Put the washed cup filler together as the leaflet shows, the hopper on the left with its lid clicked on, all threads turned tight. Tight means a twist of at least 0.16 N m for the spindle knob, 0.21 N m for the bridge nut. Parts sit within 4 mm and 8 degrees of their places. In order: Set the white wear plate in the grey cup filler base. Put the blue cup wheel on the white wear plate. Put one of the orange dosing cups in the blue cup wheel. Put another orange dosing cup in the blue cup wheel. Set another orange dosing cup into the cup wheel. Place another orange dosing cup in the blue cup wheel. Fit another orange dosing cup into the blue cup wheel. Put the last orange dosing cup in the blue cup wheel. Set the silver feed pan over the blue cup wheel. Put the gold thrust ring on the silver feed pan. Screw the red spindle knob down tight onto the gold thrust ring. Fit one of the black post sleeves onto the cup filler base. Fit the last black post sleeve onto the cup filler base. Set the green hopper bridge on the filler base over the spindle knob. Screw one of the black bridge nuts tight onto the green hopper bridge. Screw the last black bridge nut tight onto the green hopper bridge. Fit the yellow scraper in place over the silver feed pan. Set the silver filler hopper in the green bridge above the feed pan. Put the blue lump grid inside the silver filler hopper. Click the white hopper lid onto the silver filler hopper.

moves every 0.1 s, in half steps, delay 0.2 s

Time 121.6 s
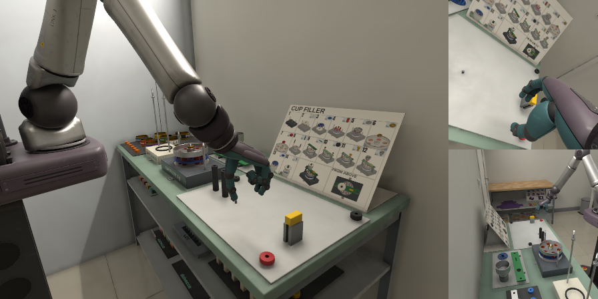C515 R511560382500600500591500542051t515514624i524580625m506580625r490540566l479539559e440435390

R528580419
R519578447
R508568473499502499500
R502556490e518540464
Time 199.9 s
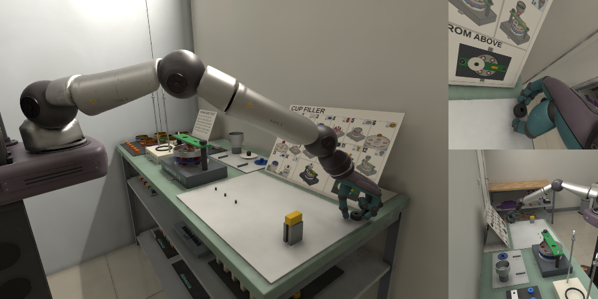C515 R584586399500600500600500497035t515521624i524570626m506571625r490540566l479539559e477493391

Rt500505500i500493500m500495500
Rt500505500m500495500
Rt500500499i500499499m500498500
Rt501507498i499496498m500498499r500500499
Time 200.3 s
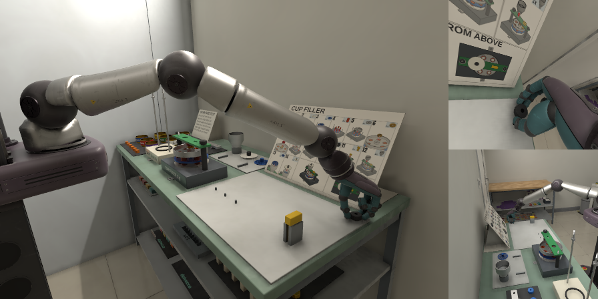C515 R584586399500600500600500497023t515525625i524562626m506564625r490540566l479539559e477493392

Rt501513497i499494498m500496498r500500497l500500498
R497498500t501517496i499492498m500494497
R494490503501498499500r500500497l501500497
R487478510501496499500i498491497m500493497r500500497
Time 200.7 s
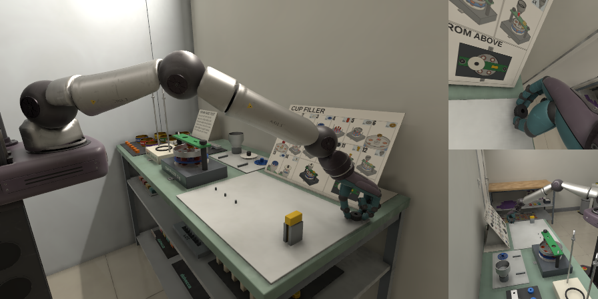C515 R584586398500600500600500497021t515526624i524561626m506563625r490540565l479539559e477493392

R470462526500488500500r500500497l501501498
R448452549500478500500r500500497l500500498
R426448570500470500500
R411448584500464500500t502515496r500501497l500500498
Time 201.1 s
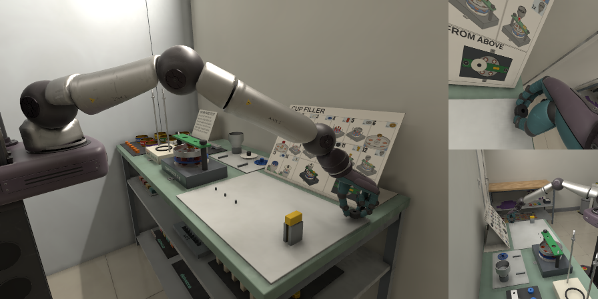C515 R582584400500600500600500499020t515527624i524560626m506563625r490540561l479539556e477490391

R401448590500460500500
R395450596500458500500
R394452597500456500500r499501498l500501498e458430473
R394452597500456500500
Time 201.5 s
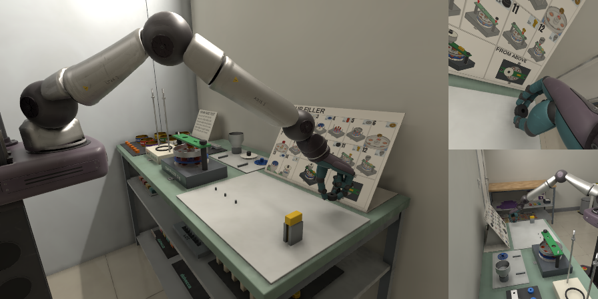C515 R570576412501600500598499518020t515527624i524560626m506563625r490540558l479540553e471474389

R395454599501456501500
R395454599501456501500r500502499l500501499
R394456600501456501500
R394458600500456500500
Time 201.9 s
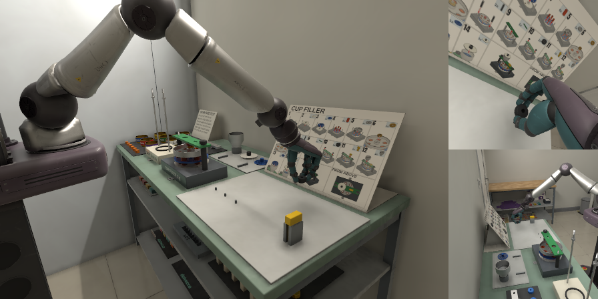C515 R555569425501600500593499538020t515527624i524560626m506563625r490541557l478541552e465463385

R394458600500456500500
R392460599500456500500
R392460599501456501500
R392460599501456501500
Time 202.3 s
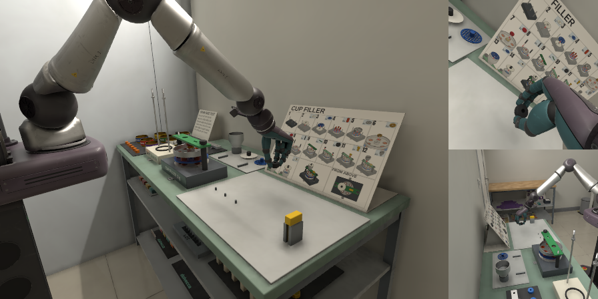C515 R538563441501600500581499559020t515527624i524560626m506563625r490543556l478541551e459456384

R395462599501456501500e489488497
R395462599500456500500e493490501
R394462597500456500500e497494506
R392464599500456500500e500496511
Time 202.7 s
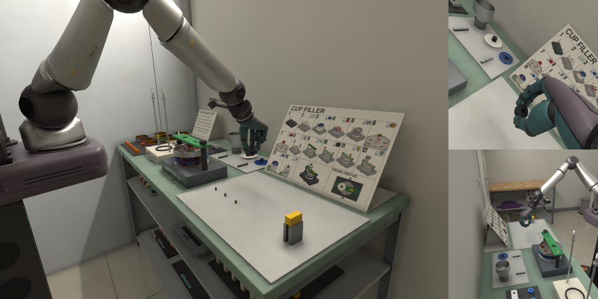C515 R519556459501600500562499579020t515527624i524560626m506563625r490543556l478541551e456452383

R392464599500456500500
R392466599500456500500
R392466599500456500500
R392468599501456501500
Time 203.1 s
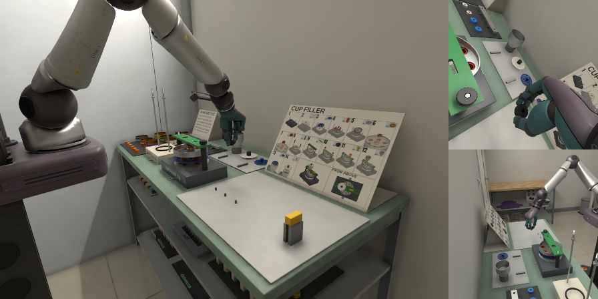C515 R505551473501600500543499590020t515527624i524560626m506563625r490543556l478541551e455450385

R392470599501456501500
R392472599501456501500
R394472600500456500500e528516556
R392474602500456500500
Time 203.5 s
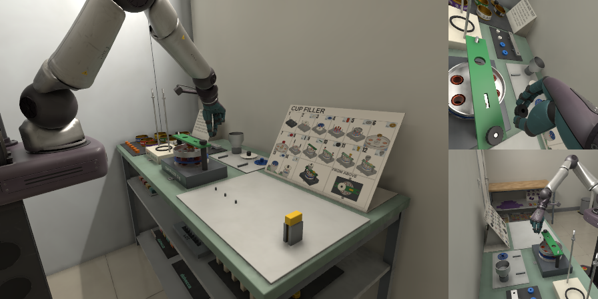C515 R485545491501600500517500599020t515527624i524560626m506563625r490543556l478541551e457450391

R391478600500456500500
R391482600500456500500
R394488597500456500500t503515496i499493498
R400500592500458500500
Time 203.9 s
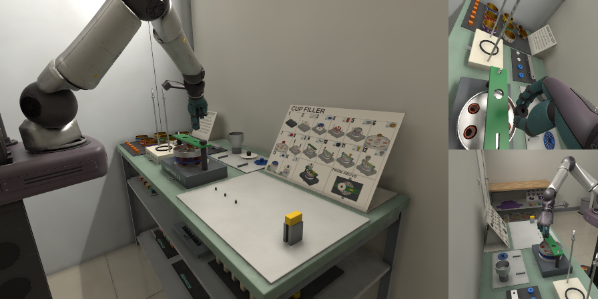C515 R471541506501600500495500600020t515527624i524560626m506563625r490543556l478541551e461453401

R417512575500466500500
R443526551501476501500
R467528526
hold
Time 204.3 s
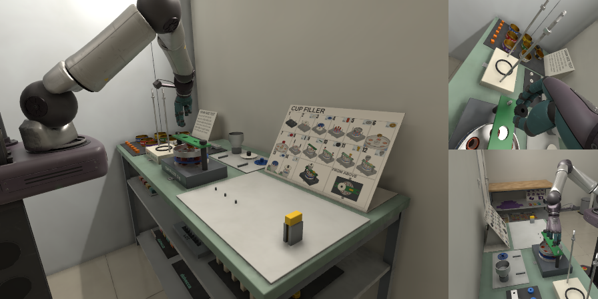C515 R452541523501600500469500595020t516527624i524560626m506563625r490543556l478541551e465457415

R494508503500498500500
hold
R499500499
hold
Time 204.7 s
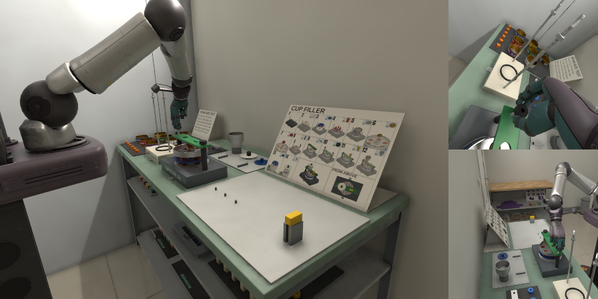C515 R448544526500600500464500593020t516527624i524560626m506563625r490543556l478541551e466460420

hold
Rt500514496
R500498497
R502498496
hold
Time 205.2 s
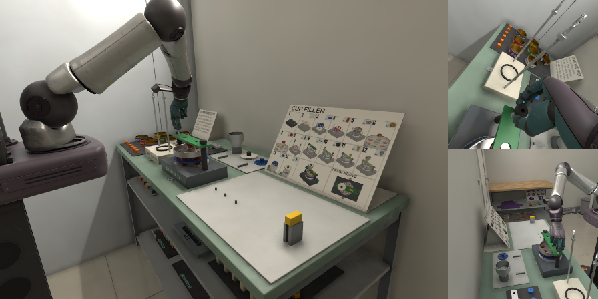C515 R448544527500600500464500593020t516527624i524560626m506563625r490543556l478541551e466460420

hold
hold
hold
R496500496
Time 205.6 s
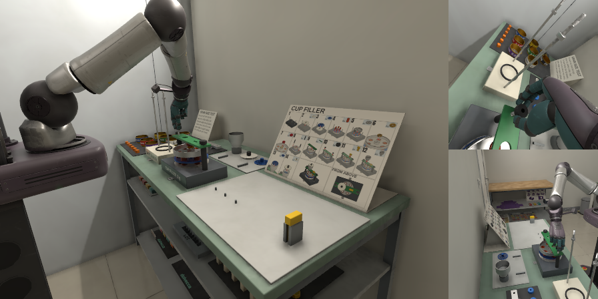C515 R449544526500600500464500593020t515527624i524560626m506563625r490543556l478541551e467460420

R496504493501500499500
R496512493
R499522496e507512502
R499526499e510518505
R499526499
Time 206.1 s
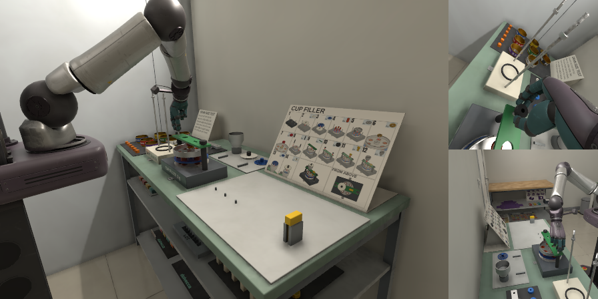C515 R448545526501600500464500593020t515527624i524560626m506563625r490543556l478541551e466460419

R499518499
hold
hold
hold
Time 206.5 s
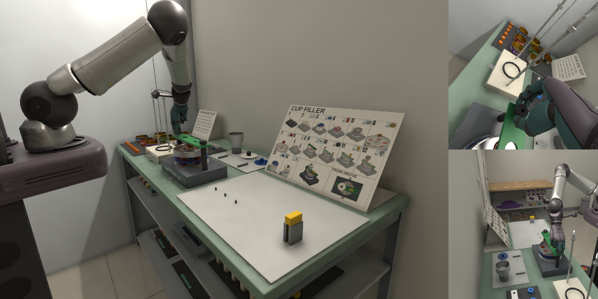C515 R448549526501600500464500593020t515527624i524560626m506564625r490543556l478541551e468462420

R495498515t501507499i499496499m500496499
R488494528499500501500t500499500i500499500m500499500
R474494519t500499500i500503500m500503500
R460494499t500500499i500506500m500507500
R460496475t500504499i500506500m500506500
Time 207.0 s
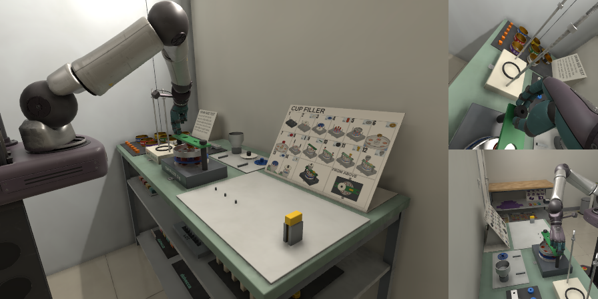C515 R448549527501600500464500593022t515523625i524559625m506561625r490543556l478541551e468462422

R471496461
R500498456t500502499i500506500r500499502l500499501
R522498462t500503500r500498504l500499504
R543500476r500499503l500499503
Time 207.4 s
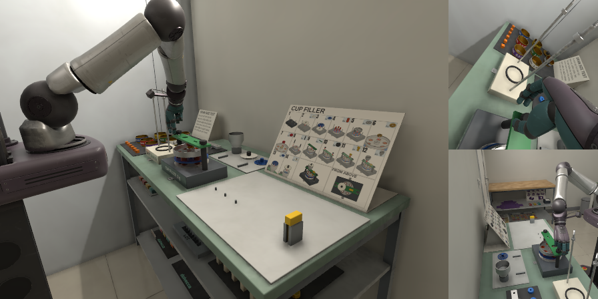C515 R442549525500600500464500593030t515522624i524565626m506568625r490543556l478541551e466459422

R555500492i500501500r500499506l501499505
R562500510r500499505l501499504
R564502525500502500500r500499505l501499504
R549500534m498488498r500500502
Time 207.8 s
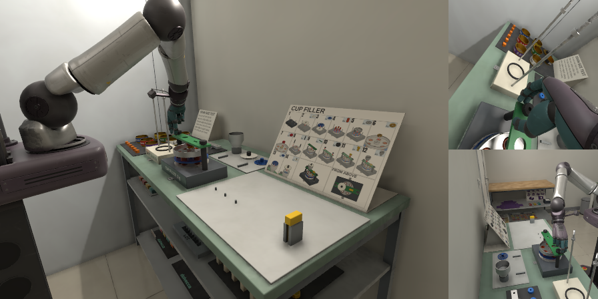C515 R446549521500600500463500593032t515524624i524570625m507573626r490541559l478540554e467461417

R531500539i498492499m499491498
R500498538i498491499m500499500
R474498533i499497499
R453500517i500501500m501503501r500500501l500500501e489488527
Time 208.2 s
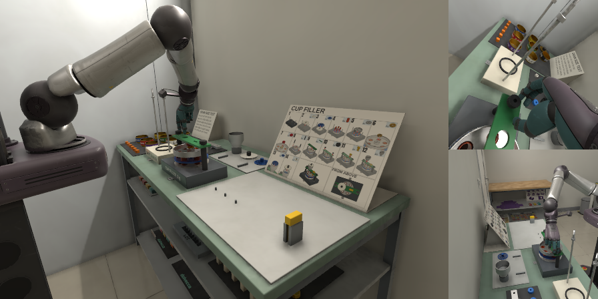C515 R455549526500600500464500593030t515524624i524571626m506567625r490540565l479539559e470466419

R442498503i500501500
R440500483m500501500
R439498470
R449500457t510506500
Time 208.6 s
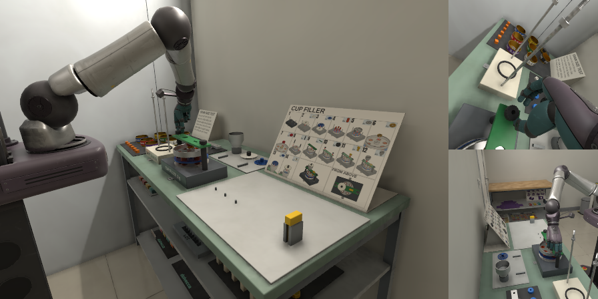C515 R450549530500600500464500593032t511522624i524569625m507569625r490540565l478539559e468464424

R469498455t511511500
R504500458t504505500
R528498465t500501500
R547500480t498499500
